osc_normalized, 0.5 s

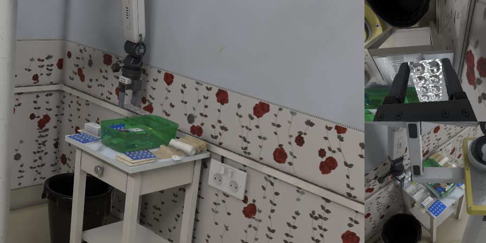R 313 359 563, -5 5 -100, 67 74 0, 47. Camera 489 -1632 1054, 1 97 -26, 99 2 11

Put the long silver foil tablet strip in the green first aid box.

[-0.040, -0.073, 0.209, 0.078, 0.085, -0.007, -0.28]
